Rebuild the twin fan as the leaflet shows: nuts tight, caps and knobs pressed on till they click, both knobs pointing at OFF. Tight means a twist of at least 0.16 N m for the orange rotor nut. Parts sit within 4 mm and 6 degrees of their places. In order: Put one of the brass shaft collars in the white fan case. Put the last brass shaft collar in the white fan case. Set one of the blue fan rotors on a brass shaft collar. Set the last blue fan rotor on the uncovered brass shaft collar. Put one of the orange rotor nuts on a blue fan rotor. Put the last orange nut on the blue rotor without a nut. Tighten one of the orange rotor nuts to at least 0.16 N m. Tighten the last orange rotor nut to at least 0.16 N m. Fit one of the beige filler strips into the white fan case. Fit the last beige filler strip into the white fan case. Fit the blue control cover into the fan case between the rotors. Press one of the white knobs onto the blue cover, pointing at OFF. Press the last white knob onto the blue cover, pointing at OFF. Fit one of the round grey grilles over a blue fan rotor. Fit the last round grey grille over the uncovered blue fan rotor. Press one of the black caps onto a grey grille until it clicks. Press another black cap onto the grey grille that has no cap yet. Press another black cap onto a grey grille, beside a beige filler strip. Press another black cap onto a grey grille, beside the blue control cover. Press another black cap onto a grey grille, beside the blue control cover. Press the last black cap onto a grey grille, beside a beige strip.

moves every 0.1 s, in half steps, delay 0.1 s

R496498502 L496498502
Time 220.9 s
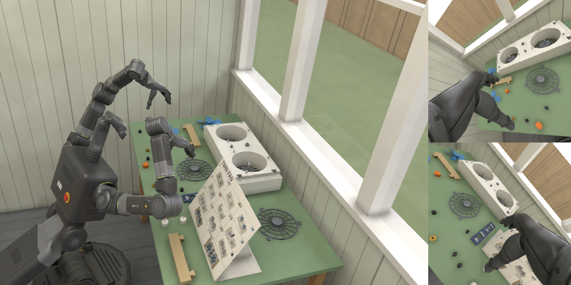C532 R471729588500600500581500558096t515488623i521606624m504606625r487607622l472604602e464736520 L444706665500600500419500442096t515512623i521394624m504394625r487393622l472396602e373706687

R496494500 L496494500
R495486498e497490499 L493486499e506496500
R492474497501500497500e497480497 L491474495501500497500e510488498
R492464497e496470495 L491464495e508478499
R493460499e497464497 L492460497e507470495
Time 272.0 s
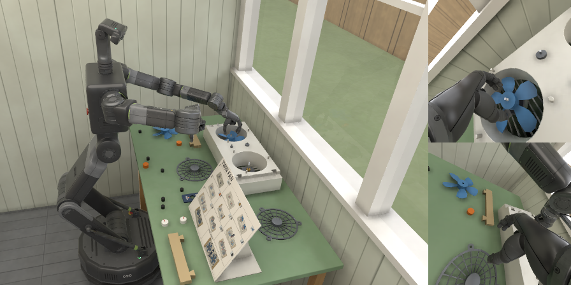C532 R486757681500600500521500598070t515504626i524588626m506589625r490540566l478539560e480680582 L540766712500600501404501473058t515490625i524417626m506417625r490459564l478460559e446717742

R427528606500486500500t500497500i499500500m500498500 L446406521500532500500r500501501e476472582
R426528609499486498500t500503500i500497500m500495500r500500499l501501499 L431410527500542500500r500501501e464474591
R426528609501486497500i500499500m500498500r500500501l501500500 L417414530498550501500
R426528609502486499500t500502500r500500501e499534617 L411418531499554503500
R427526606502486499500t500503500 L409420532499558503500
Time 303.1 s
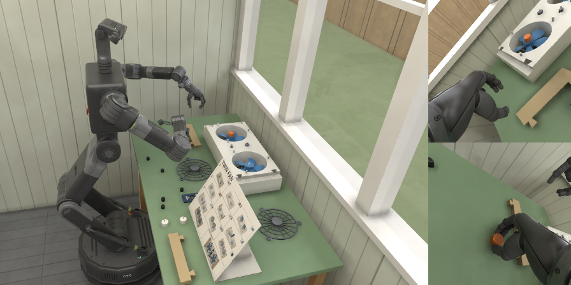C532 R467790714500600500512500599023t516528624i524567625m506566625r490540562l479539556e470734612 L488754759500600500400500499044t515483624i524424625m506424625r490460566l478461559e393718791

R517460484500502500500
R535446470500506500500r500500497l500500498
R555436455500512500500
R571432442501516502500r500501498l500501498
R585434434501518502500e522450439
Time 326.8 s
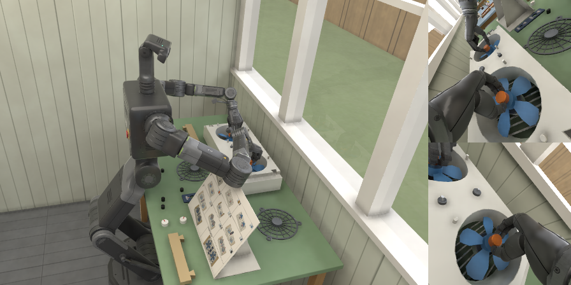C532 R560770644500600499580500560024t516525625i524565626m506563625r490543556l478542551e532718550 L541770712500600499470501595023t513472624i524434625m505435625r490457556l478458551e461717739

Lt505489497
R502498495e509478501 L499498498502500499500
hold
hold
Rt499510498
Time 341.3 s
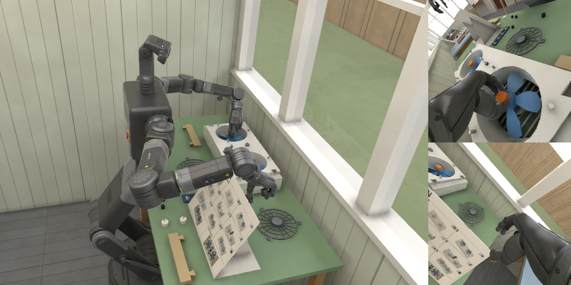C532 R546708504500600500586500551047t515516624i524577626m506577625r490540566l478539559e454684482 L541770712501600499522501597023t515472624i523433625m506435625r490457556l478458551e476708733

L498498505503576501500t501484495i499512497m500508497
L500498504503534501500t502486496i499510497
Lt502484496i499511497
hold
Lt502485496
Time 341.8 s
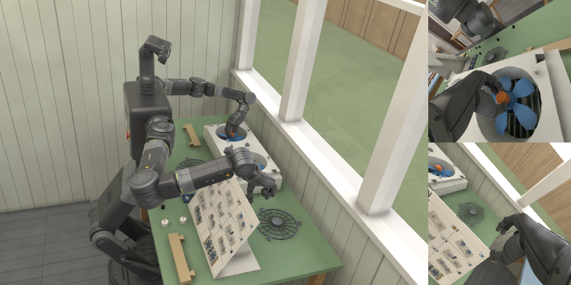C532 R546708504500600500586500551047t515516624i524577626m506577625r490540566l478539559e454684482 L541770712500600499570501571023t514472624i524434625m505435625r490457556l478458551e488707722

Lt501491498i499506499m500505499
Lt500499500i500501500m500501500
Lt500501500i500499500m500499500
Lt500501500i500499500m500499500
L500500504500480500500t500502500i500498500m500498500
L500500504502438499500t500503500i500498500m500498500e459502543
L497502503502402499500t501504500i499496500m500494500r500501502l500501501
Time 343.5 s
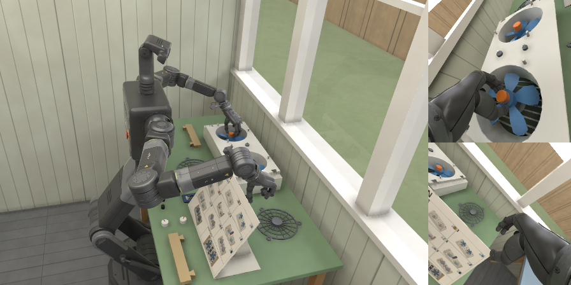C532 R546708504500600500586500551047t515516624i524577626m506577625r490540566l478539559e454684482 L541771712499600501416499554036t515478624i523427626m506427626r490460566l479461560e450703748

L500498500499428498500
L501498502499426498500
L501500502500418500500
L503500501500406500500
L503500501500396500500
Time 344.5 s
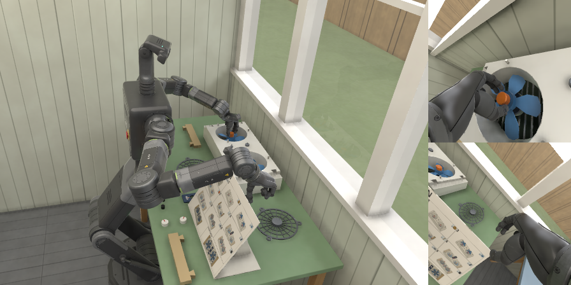C532 R546708504500600500586500551047t515516624i524577626m506577625r490540566l478539559e454684482 L541770712501600499439500421036t515479624i523427626m506427626r490460566l479461560e464715739

hold
L497500503501496502500
hold
hold
Lt500498501i500503500m500503500
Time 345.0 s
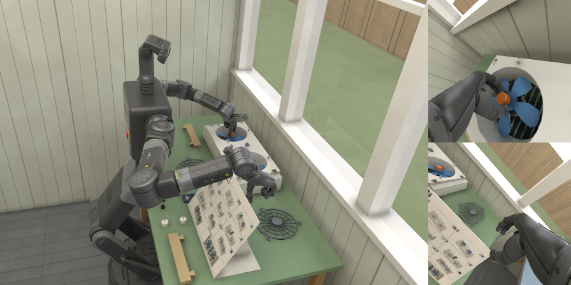C532 R546708504500600500586500551047t515516624i524577626m506577625r490540566l478539559e454684482 L541770712501600500469500405037t515479624i523427626m506427626r490460566l479461560e469717734

Lt500496501i500506500m500506500
Lt500495500i500506500
Li500506500m500506500
Lt500494498i500502499m500501499
L499500503498508501500t501488497i500504498m500503498r500500498l500500498
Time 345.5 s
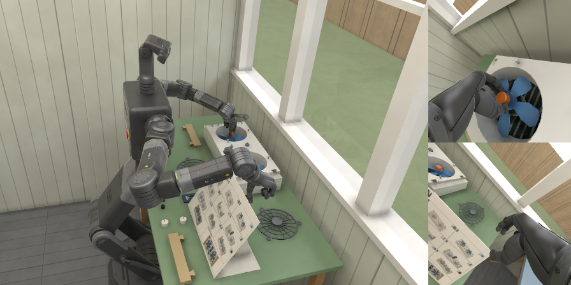C532 R546708504500600500586500551047t515516624i524577626m506577625r490540566l478539559e454684482 L541770712500600500469500405027t515476625i523434626m506433626r490460566l479461560e469717734

L499500503498546501500t501485496i499505498m500504498r500500497l501500497
L500498504500586500500t501483496i499507498m500506498r500500497e440468549
L500498504500612500500t501478493i499510497m500508497r500500497l501499497
L500498504500616500500t501475492i499511497m500509496r500500497
L500498504499618498500r500500497l500500498
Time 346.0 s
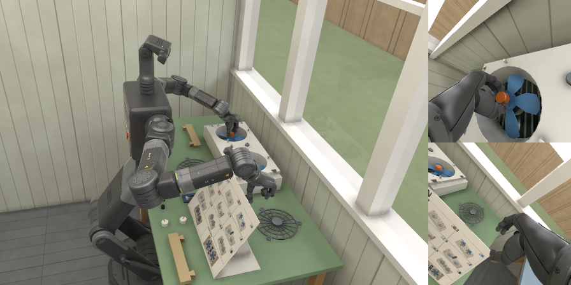C532 R546708504500600500586500551047t515516624i524577626m506577625r490540566l478539559e454684482 L541771712499600500429500430023t516473624i524435625m506435624r490460562l479461556e460713742

L499500503497616499500t501477492r500500497l500500498e444452532
L500498504497602499500t501479493i498510497m499509497l500500498
L500498504499586498500t500480494m499509497r500499497l500499498
L500498504499576498500t500482494i498510497m499508497l500499498
L500498504500572500500t500483495i499509497
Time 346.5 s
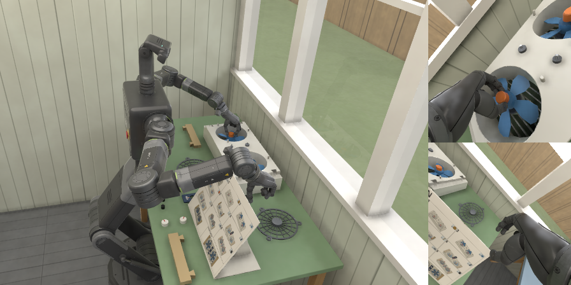C532 R546708504500600500586500551047t515516624i524577626m506577625r490540566l478539559e454684482 L541771712499600500401499512023t516472624i524434625m506434624r490460558l479460553e448703748

L500498504500570500500r500499499l500499499
L500498504499572498500
L500500504497576499500e532506489
L502498504498582501500r499498499
L502498504498590501500t499482495i498510498
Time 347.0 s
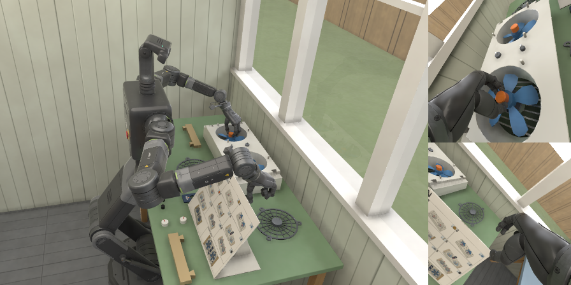C532 R546708504500600500586500551047t515516624i524577626m506577625r490540566l478539559e454684482 L541771712500600501426499567023t516472624i524434625m506434624r490459556l478458551e452703747

L501498502500600500500
L501498502500610500500e592510451
L501498502500616500500
L501498502498618501500t500484495i499510497
L501500502500618500500t500485495
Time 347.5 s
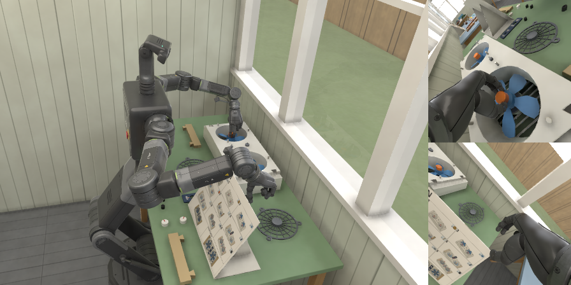C532 R546708504500600500586500551047t515516624i524577626m506577625r490540566l478539559e454684482 L541771712500600501503499600023t515472624i523434625m505433624r490457556l478458551e471706737

L499498503501614502500i499509497m501508497e590488419
L499498503501576502500
L499498503501534502500t501482495
Lt500487497i499506499m500506498
hold
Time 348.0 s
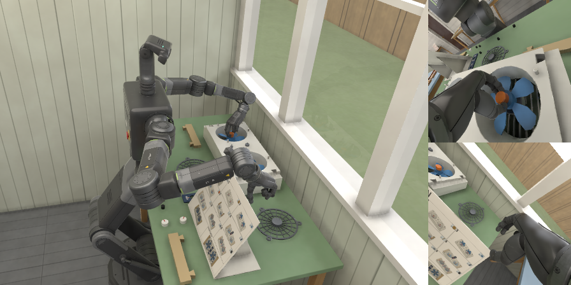C532 R546708504500600500586500551047t515516624i524577626m506577625r490540566l478539559e454684482 L541771712500600500569500572023t514472624i523434625m506434624r490457556l478458551e488705723

Lt501486496i499507498
Lt501492498i500504499m500504499
Lt500499500i500501500m500501500
Lt500501500i500499500m500499500
Lt500501500i500498500m500498500
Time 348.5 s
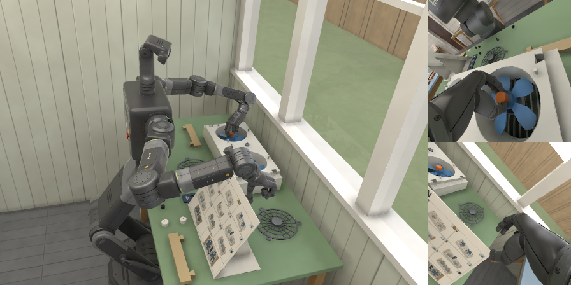C532 R546708504500600500586500551047t515516624i524577626m506577625r490540566l478539559e454684482 L541771712500600500570500571025t514474624i524434625m506433625r490457556l478458551e488705723

L499498503500480500500t500502500i500498500m500498500
L498500501500440500500t501502500i500497500m500498500
L498500501500404500500t500503500i500496500m500497500e426506568
L499500503499386498500t500503500
L499496503499384498500t500503500r500502504l501502502
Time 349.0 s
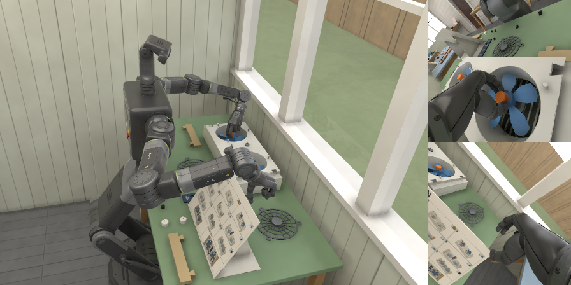C532 R546708504500600500586500551047t515516624i524577626m506577625r490540566l478539559e454684482 L541771712500600501533499594033t514477624i524429625m507429625r490457556l478458551e481706730

L498498501499384498500t501502500i500499500r500501504l501503503e395494570
L497496499499386498500m500499500r500502507l500501504
L500498500497392499500r500500504l500501504
L500498500497400499500r500500503e434466534
L500500500499412498500r500500502
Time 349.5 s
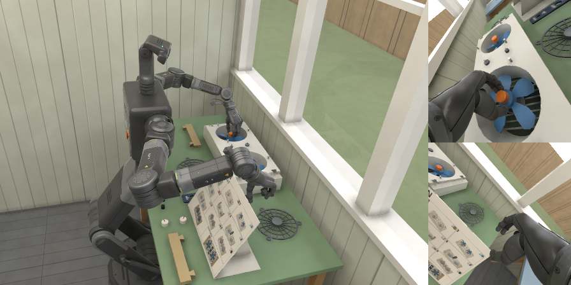C532 R546708504500600500586500551047t515516624i524577626m506577625r490540566l478539559e454684482 L541771712499600501442499582036t515479624i524428625m507427625r490459563l478461556e458704745

L500498500499424498500r500500502l501500502
L500500500499430498500r500500502
L500498500499430498500e481502506
L499498498499430498500r500501501l500500501
L501500502500428500500
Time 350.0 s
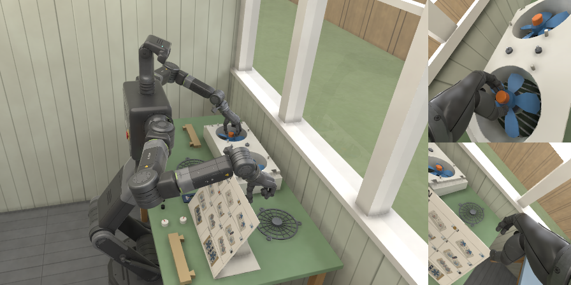C532 R546708504500600500586500551047t515516624i524577626m506577625r490540566l478539559e454684482 L540771712499600500407499536037t515479624i524428625m507427625r490459565l479461559e450699749

L502498504500422500500
L503500501500412500500
L503500501502402499500
L503500501502392499500
L503500503500386500500
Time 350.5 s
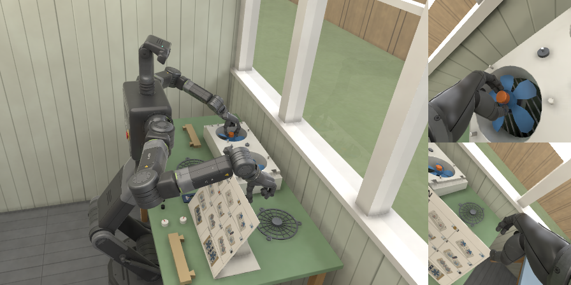C532 R546708504500600500586500551047t515516624i524577626m506577625r490540566l478539559e454684482 L540771712500600500409500458037t515479624i524428625m507427625r490460566l479461559e453705747

L501500502500384500500e581532451
L501500502501396502500
L500498500503436501500
hold
hold
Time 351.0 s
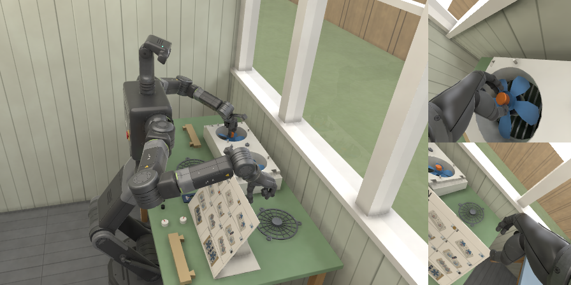C532 R546708504500600500586500551047t515516624i524577626m506577625r490540566l478539559e454684482 L541770712501600500464500407037t515479624i524428625m507427625r490460566l479461559e469712737

L497500503
hold
hold
L501500502t500496500i500504500m500504500
Lt500495500i500505500m500505500
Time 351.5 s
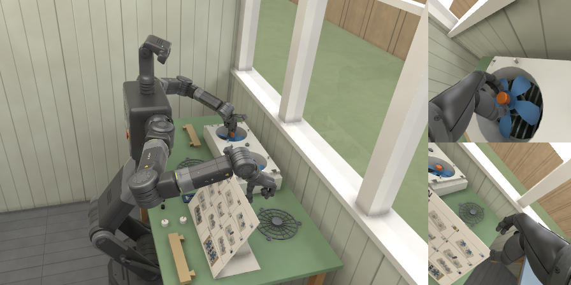C532 R546708504500600500586500551047t515516624i524577626m506577625r490540566l478539559e454684482 L541770712500600500464500407036t515479624i524428625m507427625r490460566l479461559e469713737

Li500505500
Lt500501500i500505500m500505500
Lt500497500i500501500m500501500
L499500503498506501500t501486496i499505498m499505498r500500498l500499499
L499500503498544501500t503474492i498511497m499509496r500500497l501500497
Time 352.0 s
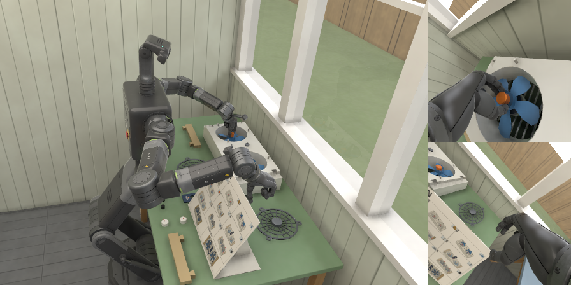C532 R546708504500600500586500551047t515516624i524577626m506577625r490540566l478539559e454684482 L541771712500600500464500407027t515476624i524434626m507434625r490460566l479461559e469713736

L500500504500584500500t503471490i498513496m499511495r500500497l501499497
L500498504500610500500t502474491m500509496r500500497e424460551
L500498504500616500500t502474491i499514496m500510497r500500497l501499498
L500498504500614500500t502475492m500509497r500500497l500500498
L499500503498612501500t501479493i499512496m500508497r500500497l500500498e449458528
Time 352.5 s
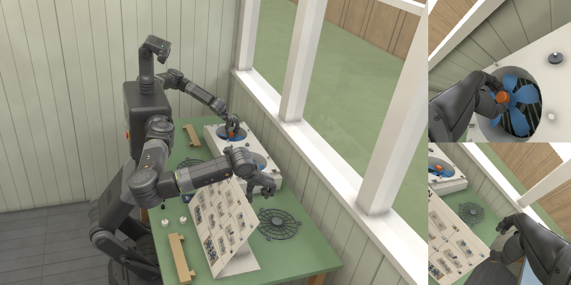C532 R546708504500600500586500551047t515516624i524577626m506577625r490540566l478539559e454684482 L541771712499600500410499457022t516472624i524434625m506436624r490460561l479460555e456706745

L501500502497596499500t500482494i498510497m500506497r500499497l500500498
L499500503497582499500t500485495i498509497m500505498l500499498
L499500503499572498500t500486496r500499498l500499498
L499500503500570500500r500499498
L499498503500568500500t500485496i499511497m500506498l500499499
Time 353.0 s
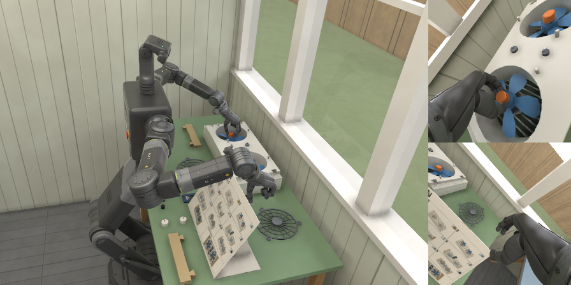C532 R546708504500600500586500551047t515516624i524577626m506577625r490540566l478539559e454684482 L541771712499600501403499524022t515472624i524433625m506435624r490459558l478459552e449699749

L499500503498566501500t501483495i499512497m500507498r500499499e521498493
L499500503498570501500t501482495r499498499
L499500503498582501500t501483495
L499500503500592500500t500484496
L499500503500602500500t500485496
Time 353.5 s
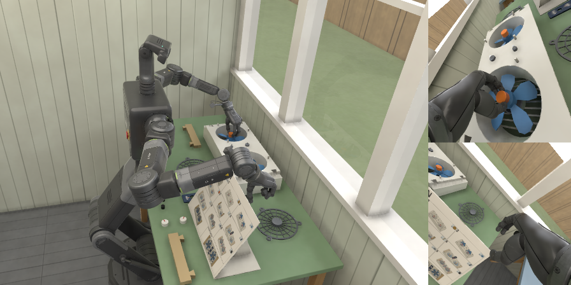C532 R546708504500600500586500551047t515516624i524577626m506577625r490540566l478539559e454684482 L541771712500600501441499580022t515471624i524433625m506435625r490457556l478458551e455700747

L499500503500608500500t501486496e587514453
L499500503498614501500t501487496i498511497m500507498
L497500503501614502500m500506498
L497500503501616502500t501488497e599498420
L497500503501614502500i498510498
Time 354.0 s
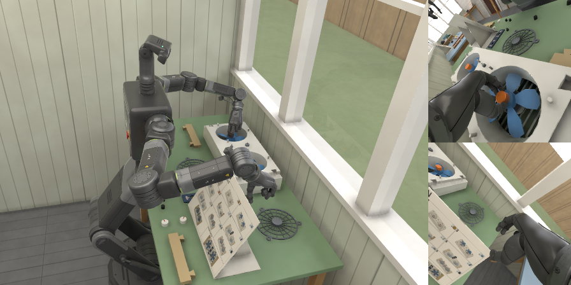C532 R546708504500600500586500551047t515516624i524577626m506577625r490540566l478539559e454684482 L541771712501600500530500596022t514472624i524433625m506435625r489457556l478458551e476705735

L497498503501584502500t502487497
L497498503502540499500
L498498505502510499500
Lt503488497i499508497m501505498
Lt503489497
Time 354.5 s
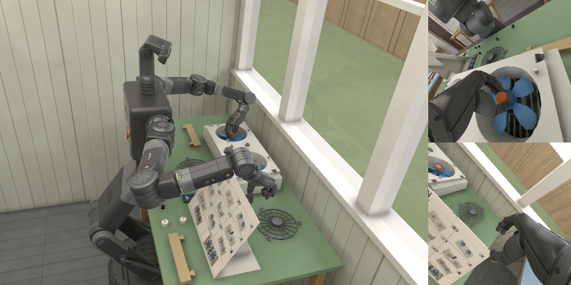C532 R546708504500600500586500551047t515516624i524577626m506577625r490540566l478539559e454684482 L541771712500600500570500571023t513472624i523434626m506435625r489457556l478458551e488704723

Lt502493499i500505499m500503499
Lt500498500i500501500m499501500
Lt500501500i500499500m499500500
L497500503t500501500i499499500m500499500
L499500503500486500500t500502500i500498500m500498500
L499500503500448500500t501502500i500498500m500498500
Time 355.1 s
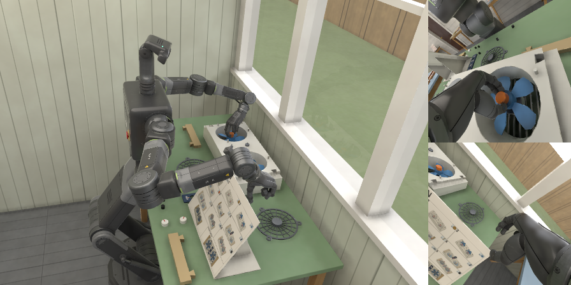C532 R546708504500600500586500551047t515516624i524577626m506577625r490540566l478539559e454684482 L541771712500600500570500571026t512474624i523432625m505433625r489457556l478458551e488704723

L499500503499412498500t501505500i500495500m501495500r500501502l500501501e440500564
L499500503499392498500t502504500i500496500m501495500r501504503l500500503
L498498501499386498500r500501505l500501504
L497496499499386498500r500501503l501503504
L499496498497386499500m500501500r500499505l501502505e400486561
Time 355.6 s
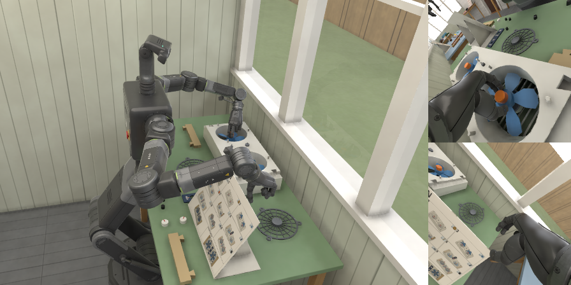C532 R546708504500600500586500551047t515516624i524577626m506577625r490540566l478539559e454684482 L541771713500600501519499598036t514479624i523427626m506427625r490460558l478459553e473704736

L499498498497386499500m500501500
L499496498497394497500r500499503e427464539
L499496498498410496500r500500502l500500501
L499496498498426496500
L501498497499434498500r500501501
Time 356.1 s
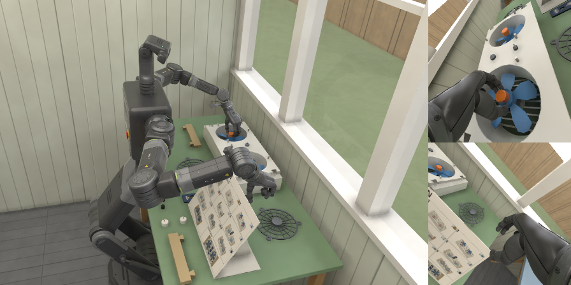C532 R546708504500600500586500551047t515516624i524577626m506577625r490540566l478539559e454684482 L540771713499600501428499569037t515479624i523427626m506427625r490459565l478461559e454698748

L501498497497436499500r500501501
L499500498498436501500e484514502
L500500500500436500500e483536501
L501500502500430500500e487554495
L502498504502416499500e499564487
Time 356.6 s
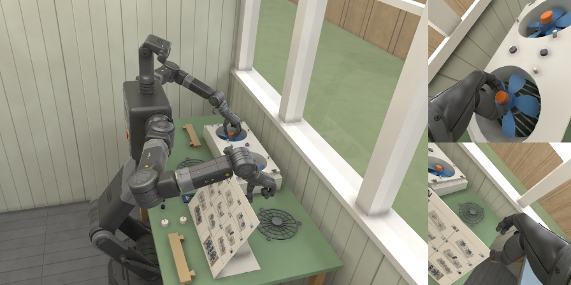C532 R546708504500600500586500551047t515516624i524577626m506577625r490540566l478539559e454684482 L540771712499600500403499526037t515479624i523427626m506427625r490460566l478461559e450699749

L502498504500400500500
L503500503501392497500
L503498501502390499500
L503500501500388500500e578536454
L501502502501396502500e579524452
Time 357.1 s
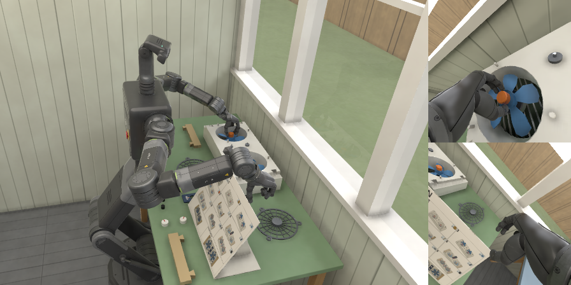C532 R546708504500600500586500551047t515516624i524577626m506577625r490540566l478539559e454684482 L541771712500600499418500442037t515479624i523427626m506427625r490460566l478461559e456712744

L501500502503434501500
hold
L498500501501496502500
hold
hold
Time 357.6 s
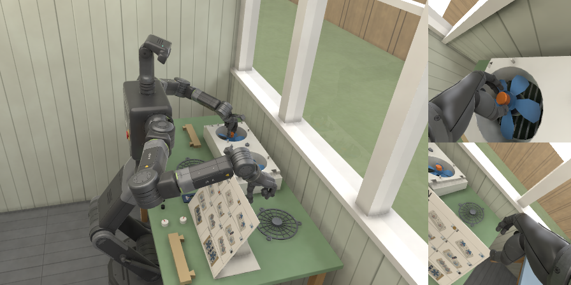C532 R546708504500600500586500551047t515516624i524577626m506577625r490540566l478539559e454684482 L541771712500600500455500411037t515479624i523427626m506427625r490460566l478461559e466715737

hold
Lt500496500i500504500m500503500
L501500502t500495500i500505500m500505500
Lt500495500i500506500m500505500
Lt501500500i500506500m500505500
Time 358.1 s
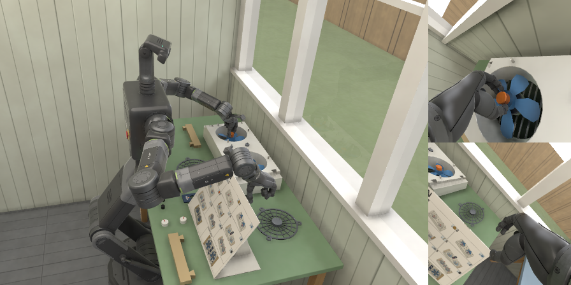C532 R546708504500600500586500551047t515516624i524577626m506577625r490540566l478539559e454684482 L541771712500600500455500411031t515476624i523430626m506430625r490460566l478461559e466715737

Lt501496499i500502499m500501499
L501500502500506500500t501487497i500504498m500504498r500500498l501500499
L501500502498542501500t501484496i499505498m500504498r500500497l501499497
L502500504498582501500r500500497
L500498504500606500500t501483495i499507498m500506498r500500497l501500497e428460550
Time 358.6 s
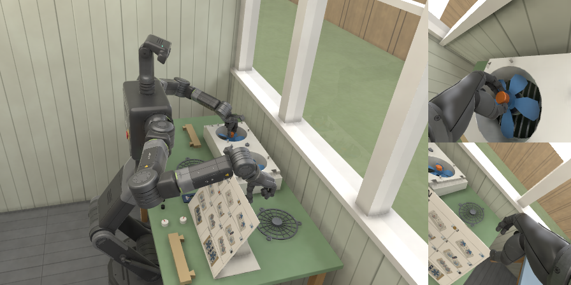C532 R546708504500600500586500551047t515516624i524577626m506577625r490540566l478539559e454684482 L541771712499600500447500415024t515474624i524434625m506434624r490460564l479461558e464715738

L500498504499612498500t501480494i499508498m500507498r500500497l500500498
L500498504499608498500t501478493i499509498m500508497r500500497l500500498
L499500503497604499500t501475492i499511497m500510496r500500497l500500498e458458524
L499500503500592500500t501474491i498512496m500511496l500499498
L500500504499580498500t501476492r500499497l500499498
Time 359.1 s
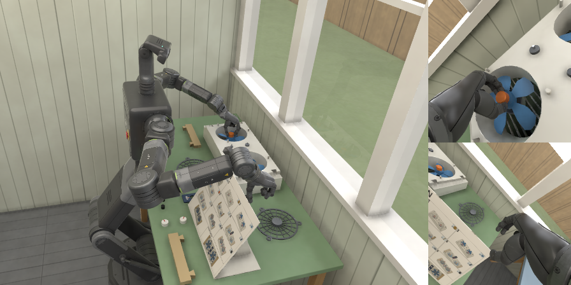C532 R546708504500600500586500551047t515516624i524577626m506577625r490540566l478539559e454684482 L540771712499600500401499490023t516472624i524434625m506434624r490460560l479460554e450705748

L502500504499572498500t501478493i498511497m499510496l500499498
L500500504498570501500t501479493i499510497
L500500504498572501500t500481494m500509497r499499499l500499499
L502500504500574500500t500482494i499509498m500508497
L501500502499578498500t500483495r500498499e538508486
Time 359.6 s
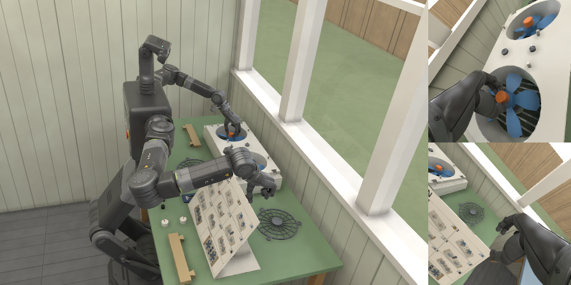C532 R546708504500600500586500551047t515516624i524577626m506577625r490540566l478539559e454684482 L541771712499600501411499545023t516472624i524434625m506434624r490459557l478459551e450702748

L499500503498586501500
L501500502498596501500
L501500502498604501500t499484495
L499500503500608500500
L499500503500612500500e599500437
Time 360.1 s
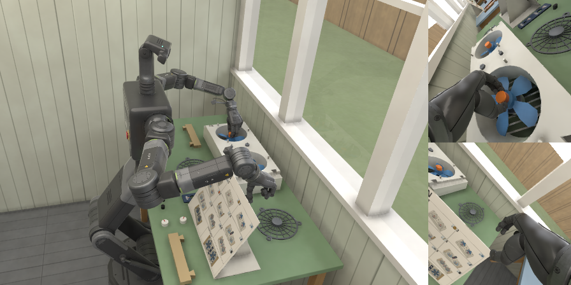C532 R546708504500600500586500551047t515516624i524577626m506577625r490540566l478539559e454684482 L541771712500600500473500596023t516472624i524434625m506434624r490457556l478458551e463706742

L499500503501612502500
L499498503501612502500
L498498501500602500500
L499498503500564500500
hold
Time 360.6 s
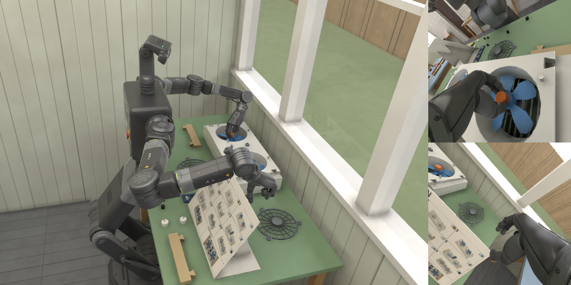C532 R546708504500600500586500551047t515516624i524577626m506577625r490540566l478539559e454684482 L541771712500600500562500579023t514472624i524434625m506434624r490457556l478458551e486706725

Lt502483495
L499498503502500499500
Li499508498
Lt501492498i499504499m500504498
Lt499500500i499500500m500500501
